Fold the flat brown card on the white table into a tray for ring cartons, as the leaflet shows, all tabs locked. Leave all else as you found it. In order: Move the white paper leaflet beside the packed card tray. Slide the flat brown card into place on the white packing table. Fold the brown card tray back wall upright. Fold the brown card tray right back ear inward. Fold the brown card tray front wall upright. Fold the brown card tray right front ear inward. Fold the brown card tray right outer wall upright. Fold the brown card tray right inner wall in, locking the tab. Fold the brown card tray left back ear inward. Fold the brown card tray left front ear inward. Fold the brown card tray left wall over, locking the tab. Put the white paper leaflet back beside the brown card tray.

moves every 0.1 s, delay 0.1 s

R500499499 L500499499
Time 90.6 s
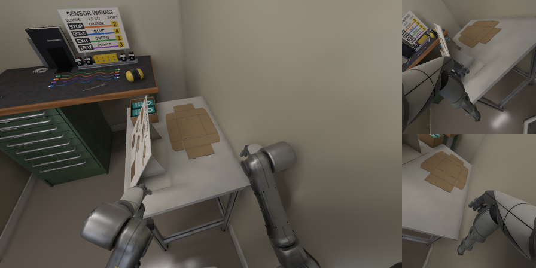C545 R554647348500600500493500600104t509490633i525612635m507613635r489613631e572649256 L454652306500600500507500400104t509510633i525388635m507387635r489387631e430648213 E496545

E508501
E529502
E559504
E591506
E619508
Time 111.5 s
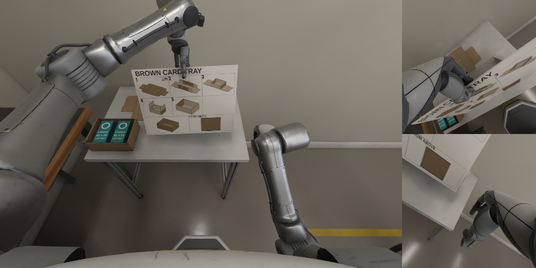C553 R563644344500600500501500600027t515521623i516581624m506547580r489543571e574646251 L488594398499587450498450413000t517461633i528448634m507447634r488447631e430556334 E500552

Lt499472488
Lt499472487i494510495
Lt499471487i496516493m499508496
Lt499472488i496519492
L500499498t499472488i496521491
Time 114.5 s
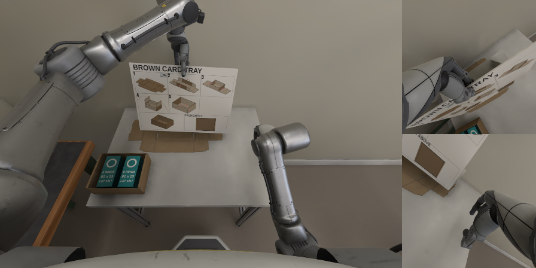C553 R563644344500600500501500600027t515521623i516581624m506547580r489543571e574646251 L488593397499587450498450413000t517461634i526447635m506447634r489449630e430555335 E500552

Lt498471487i497518491
Lt497471487i497519491
Lt497471487
Lt497471487i496518491
Lt497471487i495516492r500504498
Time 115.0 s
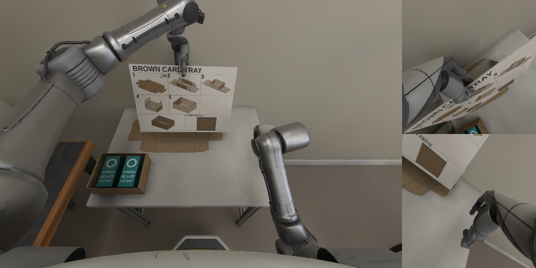C553 R563644344500600500501500600027t515521623i516581624m506547580r489543571e574646251 L488593398499587450498450413000t517461634i526447635m507447634r489449631e430555334 E500552

R496501502e503499504 L496499499t498471487i495515493r500506497
R480506511500499502500e512496511 L482503498t498471487
R464511519499497503500e520493520 L467506497t497471487i496517492
R458514522499497503500e519491526 L460508497t497471487i497519491r500503499
R457515523499497504500e506493526 L460508498t497471487r500502499
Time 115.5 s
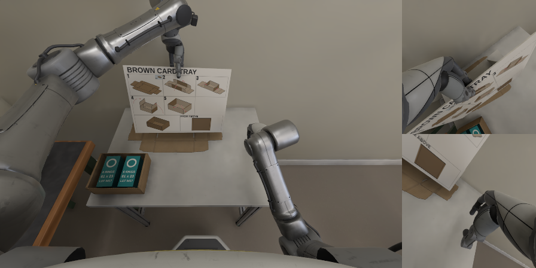C553 R555647349498600499499501600027t515521623i516581624m506547580r489543571e578645255 L481595397499587450498450413000t517461634i524446636m507448634r488450630e424557333 E500552

R457515523499497505500e501493526 L461507497t497470486i495516492m499505497
R457514522500497505500e496492527 L462507497t497471487i496516492r501505498
R458514522500497504500e497491528 L462507497t497471487i496517492
R458515523500497504500e494490529 L462508497t497471487m499506497
R459516524500497504500e494488530 L462507497t497471487i496518491
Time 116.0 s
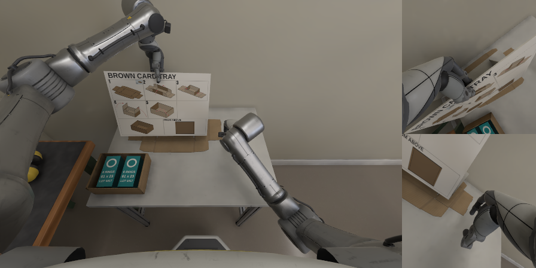C553 R532656362492600496493503600027t515521623i516581624m506547580r489543571e580640269 L460600397499587450498450413000t517461634i524446635m507447634r489450630e409560328 E500552

R459517524500497504500e490487530 L462507497t497471487
R461518525500497503500e490485532 L463507497t497471486
R462519526501497502500e491481535 L463508497t497470486i495516492
R464520527501497502500e488479535 L463508496t497470487i495515493
R465521527501497502500e484478535 L463508496t497470487
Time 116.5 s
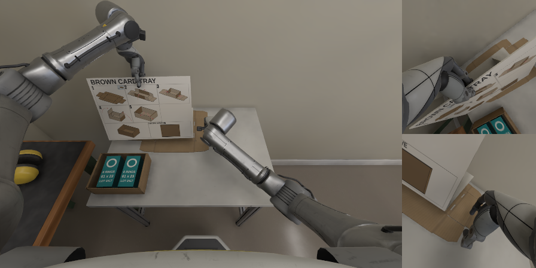C553 R510666376488599494487505599027t515521623i516581624m506547580r489543571e575632286 L439605396499587450498450413000t517461634i526448635m507448634r489449631e397562321 E500552

R465521528501498501500e474479531 L463508496t497470487
R468522526501498501500 L467507497t497470486i495516492m499505497
R475522518 L482504498t497470486
R485521509 L496500498t497470486r500505497
R493516503 Lt497471487i496518492r500504498
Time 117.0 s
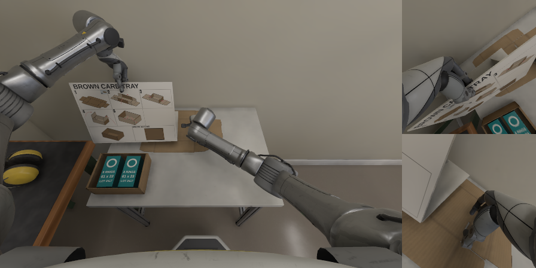C553 R493679390487599493483505598027t515521623i516581624m506547580r489543571e562623300 L422610395499587450498450413000t517461634i524447635m506448634r489450631e390564315 E500552

R497512500 L503496498t497471487i497519491m500505498
R499511498501500500500 Lt497471487r500502499
R499512498 Lt497470487i495517492
Ri499503502 Lt497470487r500505498
Ri499504503 Lt497471487
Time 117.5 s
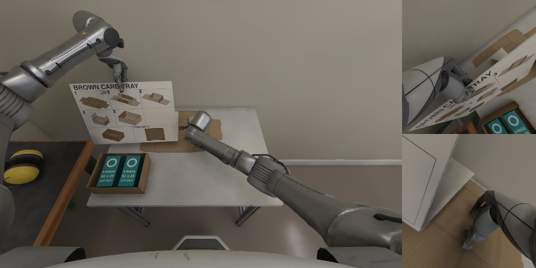C552 R490683393487599495483502599027t515520621i517578622m506547580r489543571e557623302 L421610396499587450498450413000t517461634i524447635m507447634r489449631e389564317 E500552

Lt497470486i495515492
R500511497t500502502i499506504 Lt497470486i494514493
Rt500503502 Lt497470486i495515492r500506497
Ri498507504 Lt497471487i496517492
Ri498508504 L501499501t497470487i494516493r500504498
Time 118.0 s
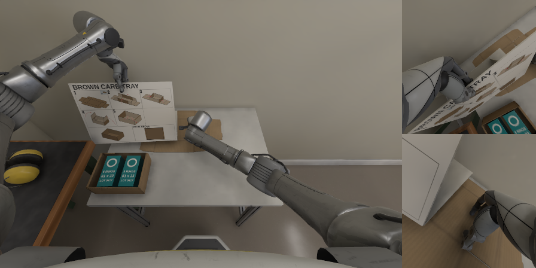C552 R490683393487599495483503599027t515519621i517578622m506547580r489543571e557622302 L421610396499587450498450413000t517461634i527447635m507448634r488450631e389564317 E500552

Rt500503502 L501499502t497470487
Rt500503502i498509505 Lt497470487i495517492
Rt500504502i498510505 Lt497470486i496518491
Lt497470486
Ri498511505 Lt497470487i495517492m499504498
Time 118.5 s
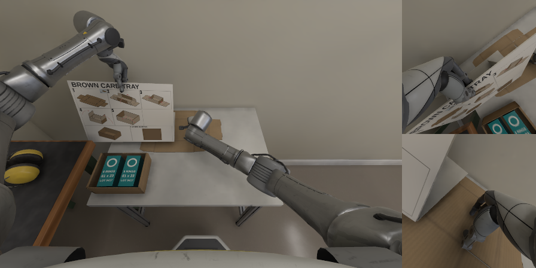C552 R490683393487599495483502599027t515520622i517578622m506547580r489543571e557622302 L421610396499587450498450413000t517462634i525447635m506448634r488451630e390564317 E500552

R500510497 L502498502499501497500t497470487i495515493
R500506498i498512505 L503496504499504493500t497470487r501506497
R503505498i498512504 L503496505500505493500t497470486i495516492r501505497
R509506497 L504497503t497470486
R522506494i498512503 L504498501t497470486
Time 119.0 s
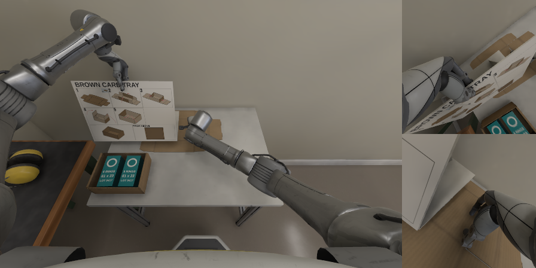C553 R491682392487599495483502599025t515523623i517579624m506547580r489543571e558623301 L422609397503586450491450414000t517462634i525447635m506448634r488451630e390564317 E500552

R538506490i498511503 Lt497470486i496517491
R547507488t500498499i498506502 Lt497470487i496518491
R549508487i498501501e538505489 Lt497471487r500503499
R547508486t500498499i498498501 Lt497471487
R545508484i499495500 Lt496471487
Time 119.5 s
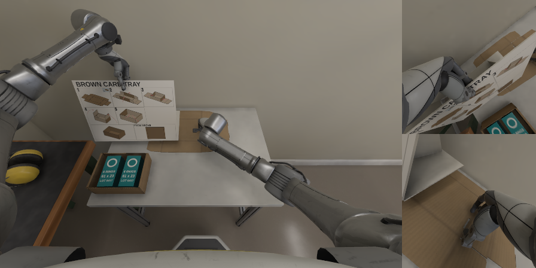C553 R508682388486599497482501598031t515522623i516591625m506547580r489543571e574627295 L423609397503587450490451414000t517461633i525447635m506448634r489451630e391564317 E500552

R543507480i499494500 Lt496471487r501504498
R541507475t500499500i499493500 Lt496471487
R536507469i500493500 Lt496471487
R531506464i500494500 Lt496471487
R527506460i500495501 Lt496471487
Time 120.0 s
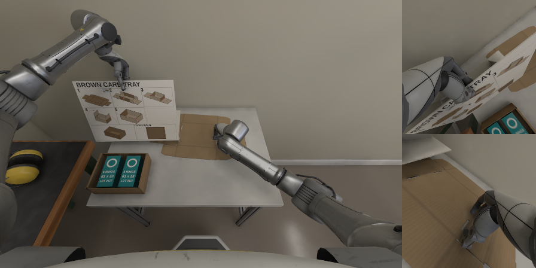C553 R528682377486599497483501598029t515521622i516584624m506547580r489543571e593630283 L423609397503587450490450414000t517461633i525447635m506448634r489451630e391564317 E500552

R523506459i499496501e526503471 Lt496471487
R521506458e525502471 Lt496471487
R520506456 Lt496471487
R519506456 Lt496471487
R519506457 Lt496471487
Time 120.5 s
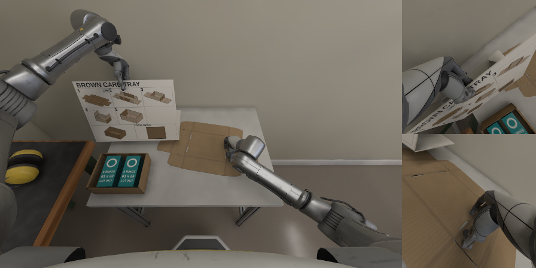C553 R539682356487599497483501599028t515520622i516581624m506547580r489543571e607633265 L423609397503587450490450414000t517461633i525447635m506448634r489450630e391564317 E500552

R520506457 Lt496471487
R520506456 Lt496471487
R520506456 Lt496471487
R520506457i499498500e520491466 Lt496471487
R520506456 Lt496471487
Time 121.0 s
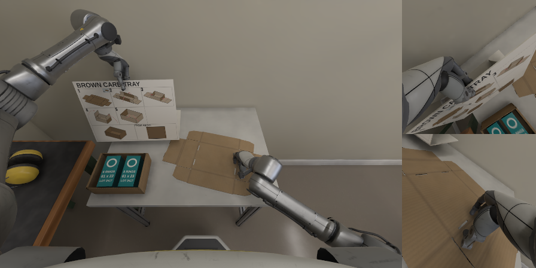C553 R549682335486599496483501599028t515520622i517580624m506547580r489543571e617631244 L423609397503587450490450414000t517461633i525447635m506448634r489450630e391564317 E500552

R520505456 Lt496471487
R516505463 Lt496471487
R511505475i499499501 Lt496471487
R507505485 Lt496471487
Lt496471487
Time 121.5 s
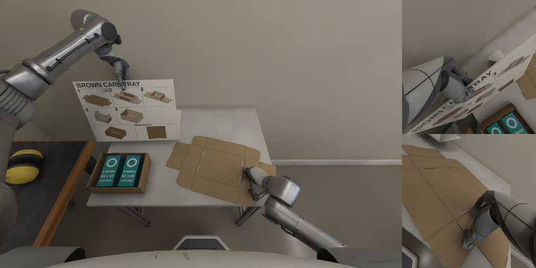C553 R557683317487599496483502599027t515521622i517580623m506547580r489543571e625626227 L423609398503587450490451414000t517461633i525447635m506448634r489450630e391564318 E500552

Ri499500502 Lt495471487
Lt495471487
Lt495471487
Lt495471487
Lt495471487
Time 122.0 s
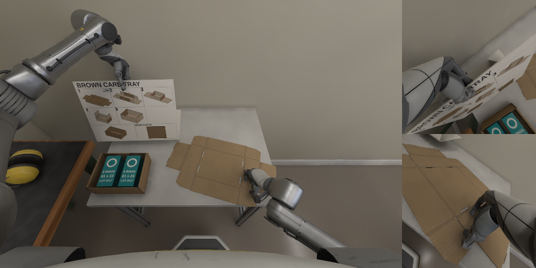C553 R557683316487599496483502598027t515521622i517580623m506547580r489543571e626625225 L423609398503587450490451414000t517461633i525447635m506448634r489450630e391564317 E500552

Ri499501502 L501498498t495471487
Lt495471487
L501497498t495471487
Lt495471487
Lt495471487
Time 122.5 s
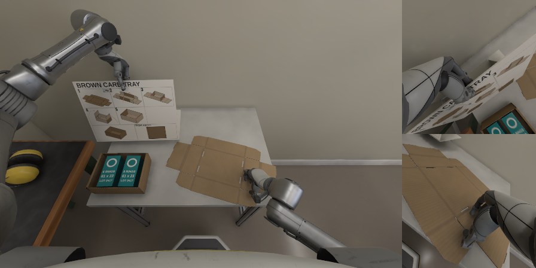C553 R557683316487599496483502598027t515521622i517580623m506547580r489543571e626625225 L423609397503587450490451414000t517461633i525447635m506448634r489450630e391564317 E500552

R503505496i498502503 Lt495471487
R508505494 Lt495471487
R515505492 L501500499t495471487
R524506489 L502505498t495471487
R529506488 L502510497t495471487
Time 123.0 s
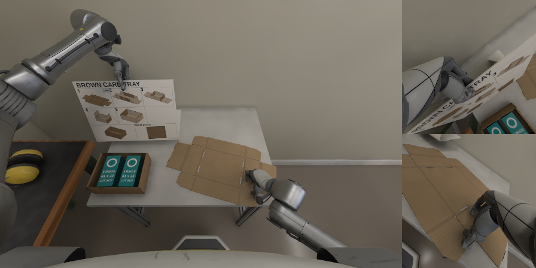C553 R560682314487599496483502598027t515521622i517580624m506547580r489543571e628624224 L423609397503587450490451414000t517461633i525447635m506448634r489451630e391564317 E500552

R530506487 L501511496t495471487
R526506488i499502501 L501512497t495471487
R518506491 L501513499t495471487
R511503494i499502501 L501513502t495471487
R506492497 L501510507t495471487
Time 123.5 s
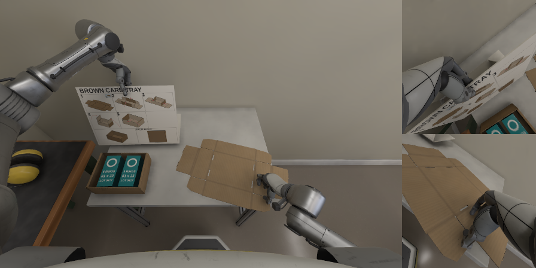C553 R572682310486599496483502598027t515521622i517581623m506547580r489543571e635615217 L423616397503587450490451414000t517461633i525447635m506448634r489451630e390568317 E500552

R503479501e512488510 L501508512t495471487
R500467511i500499500 L501507515t495471487
R498463520i500499499 L501508515t495471487
R497464526i500499499 L500509514t494471487i495519491
R497466529499500499500i500499499 L500508513t497480492i497513494m500503498r500503499
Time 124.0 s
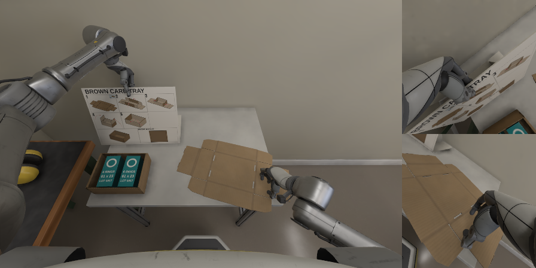C553 R572671314487599495483503599028t515521622i516581625m506547580r489543571e640610224 L423622403504586449490450414000t517461633i525447635m506448634r489451630e397569321 E500552

R497470532 L500505507t498494498i499504498m500501499r500501500
R497474535499501499500 Lt500501500i499500500m500499500r500499500
R496476537499501498500 Li499499500
R496478539499501497500 Li499499500m500499500r500499499
R496481540499501497500 Lt500501500i500499500m500499500r500499500
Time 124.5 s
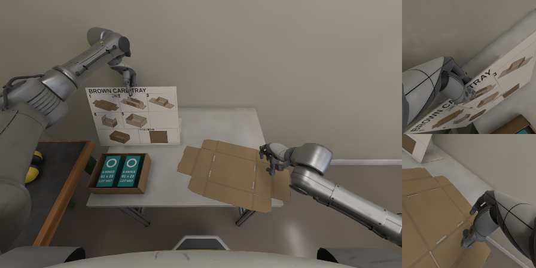C553 R571655332489599493484506599028t515521622i517581624m506547580r489543571e641607245 L423624407503586450490450414001t516463634i525445636m506447634r489449631e402569323 E500552

R496482540499501498500 Lt500503500i500495500m500496500r500496500
R496482540499501498500 Lt499507500i500491499m500489500r500492500
R496482540499500497500 Lt499509500i500488499m500487500r500487500
R497482540499500497500 Lt498510500i500486500m501485501r500485501
R497482541500501497500 L500497498501500500500t498510500i500486500m501486501r500484501
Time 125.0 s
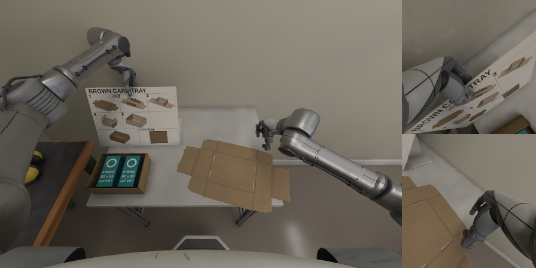C553 R569646354494599490486509599028t515521622i517581624m506547580r489543571e636605269 L423624407503586450490450414016t515469634i525437635m506437634r489441630e402569323 E500552

R496482541500501497500e484489540 L500489500503500500500t498511500i500487501m501487501r500483500
R496482540499501497500e483487540 L499480500506499499500t498511500i500488500m500488500r500486500
R496481540499501497500e480488538 L500470498511499499500t498510500i500490500m500489500r499488500
R496481539500501497500e479487536 L499463494515499499500t499506500m500493500r499492500
R496481539500502498500 L499458489516499499500t500502500
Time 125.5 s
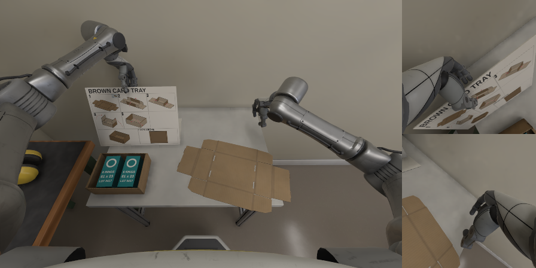C553 R568637376499599487488513598028t515521622i517581624m506547580r489543571e628598290 L423617407504591459491459409052t513485634i525417635m506417635r489417631e395567319 E500552

R497484536500501498500 L499460488514498498500t500499500r500498500
R498490521 L500475492508499498500t500498500e486494490
R500497506501500499500 Lt500498500
hold
hold
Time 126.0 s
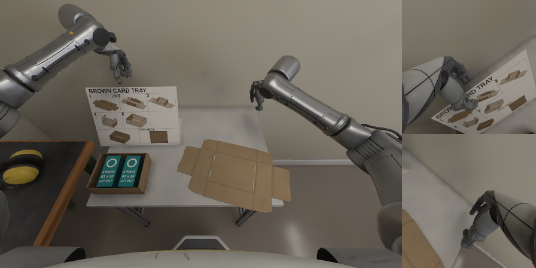C553 R567631391501599486489514598028t515521622i517581624m506547580r489543571e621593302 L423602405506597478492478403056t513486634i525414635m507414635r488413631e383565311 E500552

hold
hold
R500498498 L499499498
R500498498 L499499499
hold
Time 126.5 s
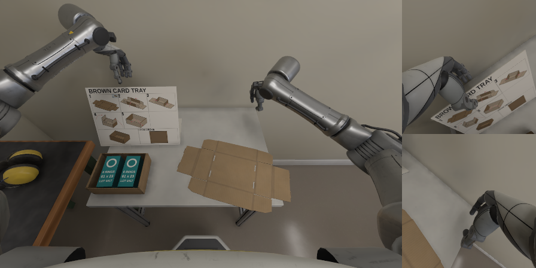C553 R567631391502599486489514598028t515521622i517581624m506547580r489543571e621593302 L423602405506597477492478403055t513485634i525414635m507414635r488413631e383565311 E500552

hold
hold
B497498500
B489493500
B478487500
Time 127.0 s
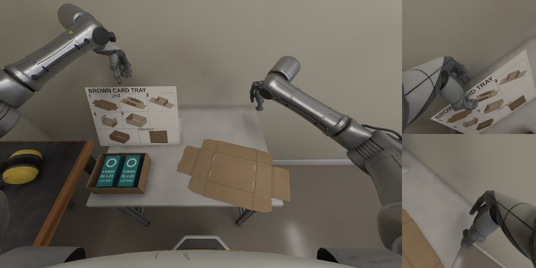C553 R567631391502599486489514598028t515521622i517581624m506547580r489543571e621593301 L423603405507597477491477403055t513485634i525414635m507414635r488413631e383564311 E500552

B467481500
B458476500
B451471500
B447469500
B446468500
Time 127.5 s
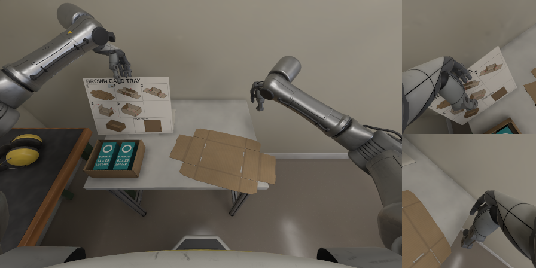C553 R567630390502599486489514598028t515521622i517581624m506547580r489543571e620593304 L423602404506597477492478403055t513485634i525414635m507414635r488413631e381564313 E500552

R500500500 B447469500
B450471500
B456474500
B464478500
B473484500
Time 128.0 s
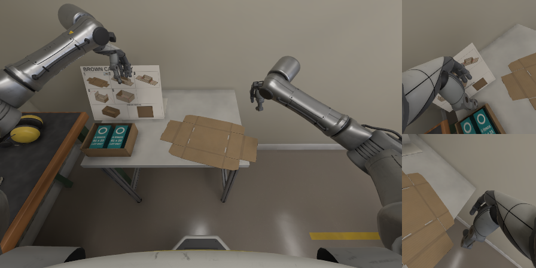C552 R567630391501599486489514599028t515521622i517581624m506547580r489543571e619593305 L423602405506597477492478403055t513485634i525414635m507414635r488413631e382565314 E500552

B484491500
hold
hold
hold
hold
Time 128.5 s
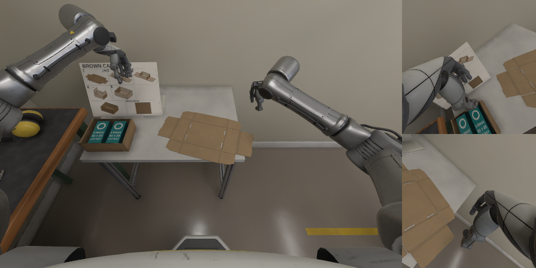C553 R567631391502599486489514598028t515521622i517581624m506547580r489543571e621593301 L423603405506597477492477403055t513485634i525414635m507414635r488413631e384565311 E500552

hold
hold
hold
hold
hold
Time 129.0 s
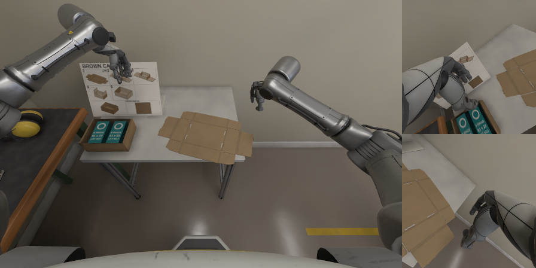C553 R567631391502599486489514598028t515521622i517581624m506547580r489543571e621593302 L423602405506597477492478403055t513485634i525414635m507414635r488413631e383565311 E500552

hold
R500500498 L500499498
R501505498e498507502 L500505498e503507503
R501513499e498515502 L501513498e504516503
R500521499e497521502 L501521499e504522503
